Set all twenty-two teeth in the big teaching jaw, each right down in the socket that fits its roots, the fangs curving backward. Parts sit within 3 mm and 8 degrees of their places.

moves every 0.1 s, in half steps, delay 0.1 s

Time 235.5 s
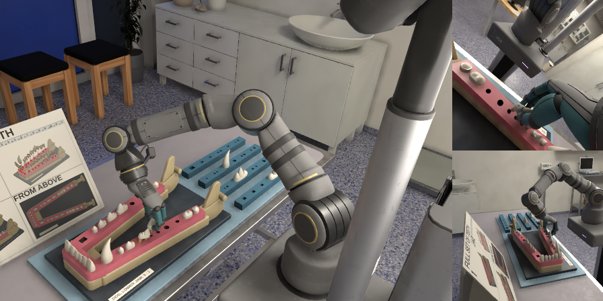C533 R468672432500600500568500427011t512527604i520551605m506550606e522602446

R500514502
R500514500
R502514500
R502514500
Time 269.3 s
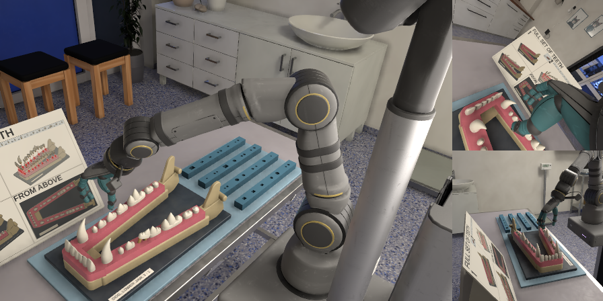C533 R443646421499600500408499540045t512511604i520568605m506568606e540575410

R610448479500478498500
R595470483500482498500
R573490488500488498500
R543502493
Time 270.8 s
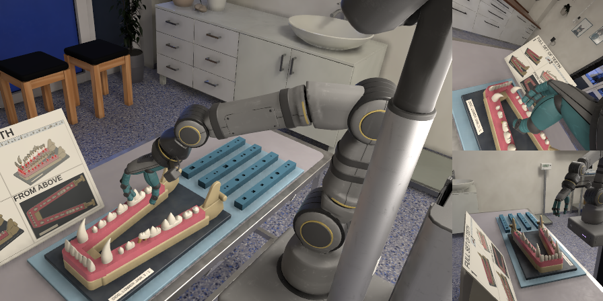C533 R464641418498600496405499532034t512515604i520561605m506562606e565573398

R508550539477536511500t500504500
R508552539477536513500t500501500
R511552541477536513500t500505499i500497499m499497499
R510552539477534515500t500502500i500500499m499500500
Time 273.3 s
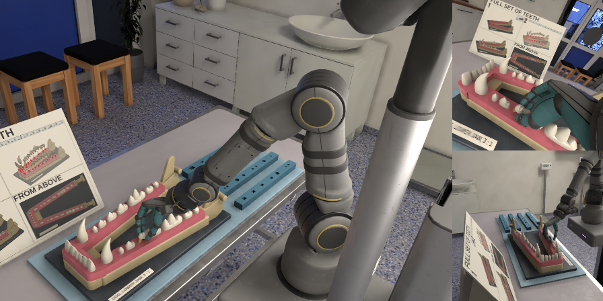C533 R463676427470591472431500573015t513526605i520553605m505553605e544574407

Rt500504500i500495500m500495500
Rt500501500i500498500m500499500
Rt500505498i499498499m500499499
Rt501508497m500498498
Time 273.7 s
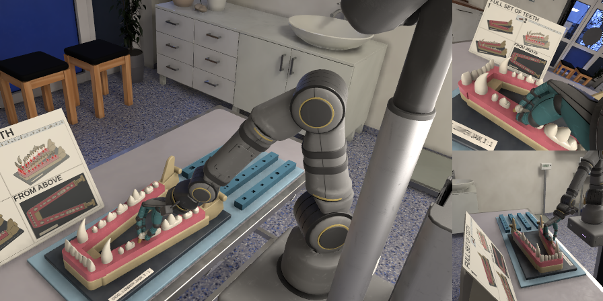C533 R463676427470591472431500573010t513527605i520550606m505550606e544574406

Ri499498499
Rt501508498i500496499m500496499
Rt500507499
Ri499495499
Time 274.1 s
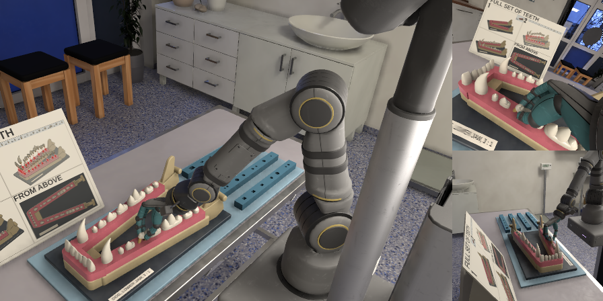C533 R463677427470591472431500573009t513529604i520551606m505550605e544574406

Rt500507498
hold
Re503500508
hold
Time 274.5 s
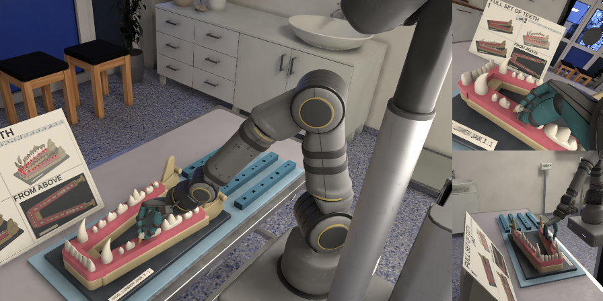C533 R463676427470591472431500573009t513529605i520550606m505550606e544574406

hold
R502496502
R502490504
R505482506
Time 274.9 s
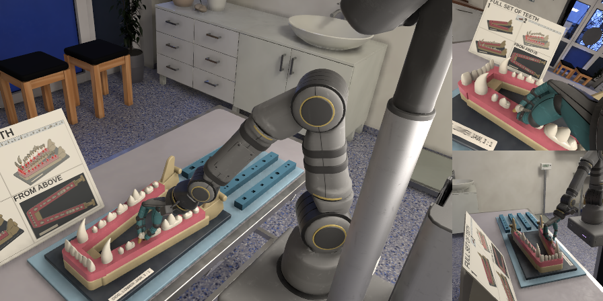C533 R463676427470591472431500573009t513529605i520550606m505550606e544574407

R505478508
R507472507
R507470507
R507470507502500498500
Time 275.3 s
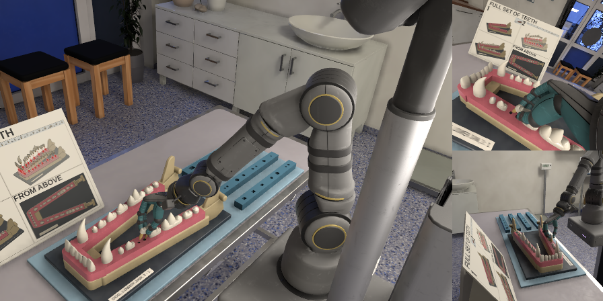C533 R464673428470591472431500573009t512529605i520550606m505550606e548574407

R503472506
R498472502504500498500e519498488
R498472500504500498500e515498476
R498474500506498495500e511498469
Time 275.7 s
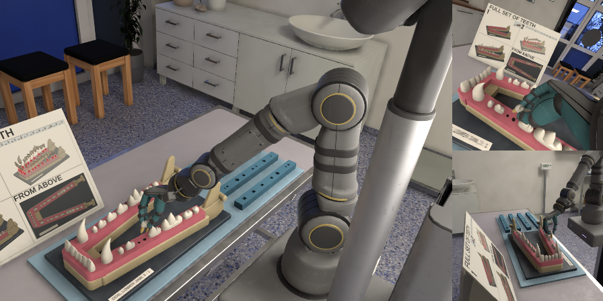C533 R464668429471592473431500573009t512529604i520550606m505550606e552573407

R492478503506492497500
R487486506508486499500
R483490506508480501500
R483492510508478501500e497502523
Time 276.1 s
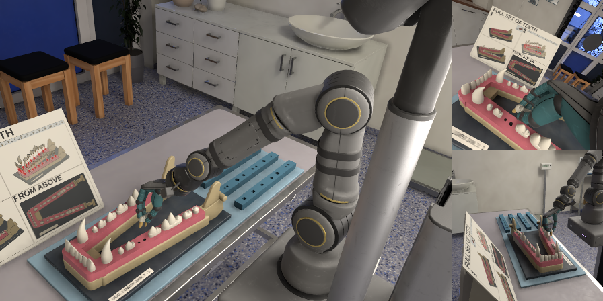C533 R463665429474593475428498569009t512529604i520550606m505550606e554573404

R483492510508476501500e490498521
R479492512512470503500
R468496518519458504500
R460492521521444508500
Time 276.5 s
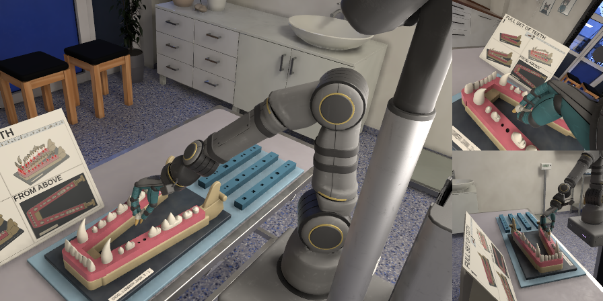C533 R460664431477594476419495558009t512529604i520550606m505550606e552573407

R452490523525430509500
R452492523527420509500
R454494521527416507500
R460498519525412505500e424524519
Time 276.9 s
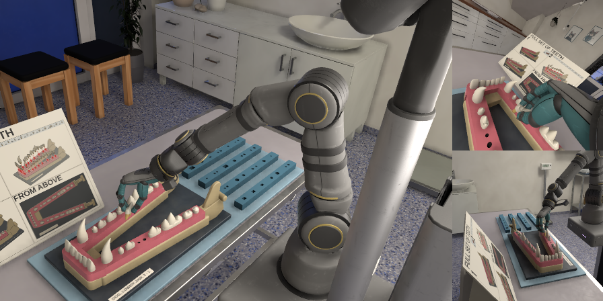C533 R453662434481597482403485521009t512529604i520550606m505550606e544575410

R466500516525412503500e422530519
R471502513523412503500
R479502508522412502500
R485502506520410500500
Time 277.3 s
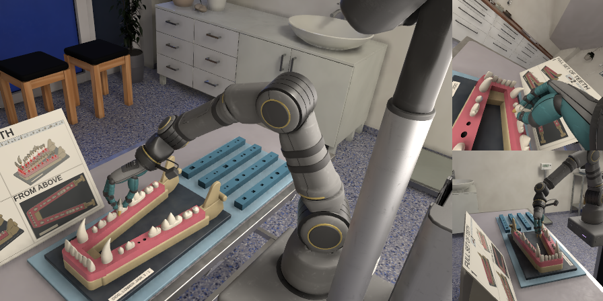C533 R447662437487598488406484469009t512529604i520550606m505550606e531579413

R490504501518410498500
R494506499516410496500t502507498i500496499m500495498
R500506496516410496500
R505506493515410494500
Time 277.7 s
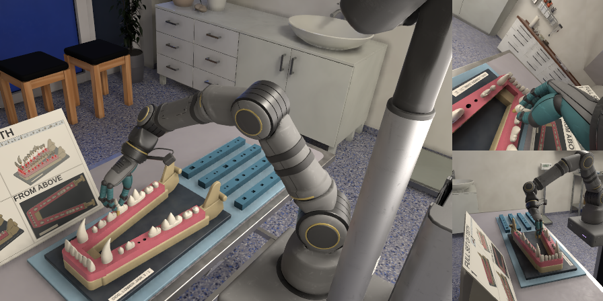C533 R445663437493600493434491425009t513529605i520550606m506550606e521586418

R513508488513410492500
R519508486511410493500e455546507
R524510483508410495500e460542501
R530510481504410498500
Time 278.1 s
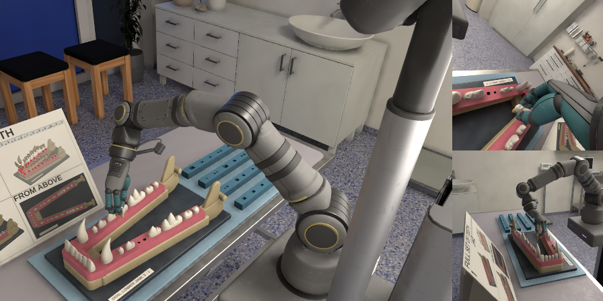C533 R447665435499600499480499402009t513528605i520550606m506549605e513593421

R536512478502412498500
R541514473500410498500
R547516471500412498500
R549518470500416500500
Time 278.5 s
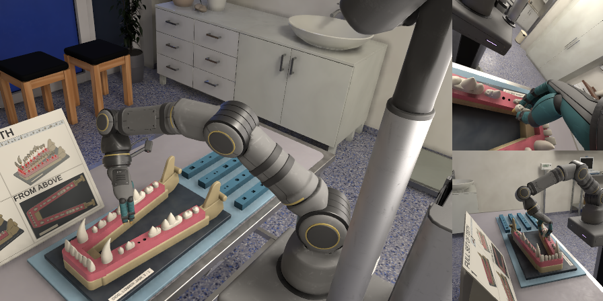C533 R453667431500600500531500405009t513528605i520550606m506549605e508598420

R545520473500430500500
R536524480500446500500
R525518487500466498500
hold
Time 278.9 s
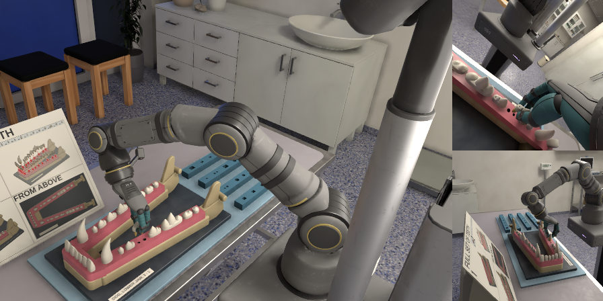C533 R460671427499600500565500424009t513528605i520550606m506549605e508597416

hold
R502500500
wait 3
R500500502
R500504504
R500508504
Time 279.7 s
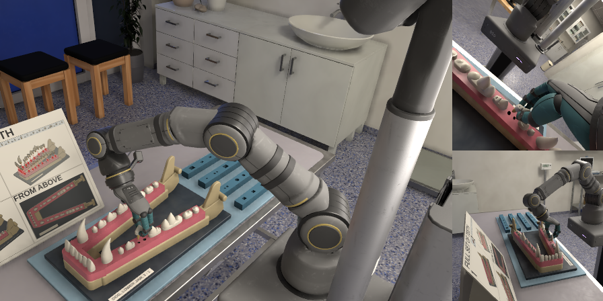C533 R461671426500600500568500427009t513528605i520550606m506549605e508597415

R500512504
R502514502t500507498m499496498
R502514502
R502514502
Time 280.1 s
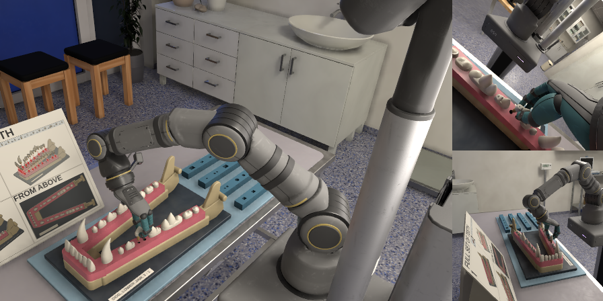C533 R461673426500600500568500427009t513528605i520550606m506549605e508598416

R500514502
R500514502
R500514500
R500514500
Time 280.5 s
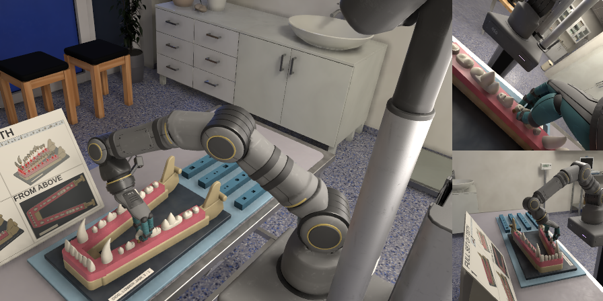C533 R461676426500600500568500427009t513528605i520550606m505549605e507599416

R500514502e495504492
R500514502
R500512502
hold
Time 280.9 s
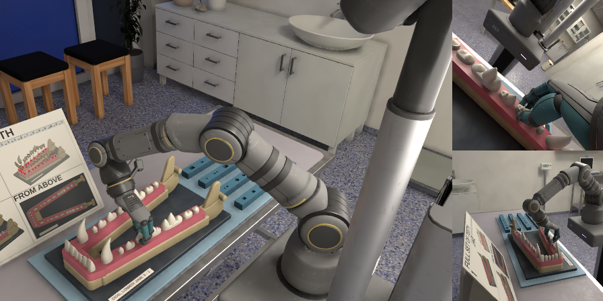C533 R461678426500600500568500427009t513528605i520550606m505549605e506599415

hold
hold
R500500502t500504499i500498499m500498499
Rt500501500i500499500m500499500
R500498502t500499500i500501500m500501500
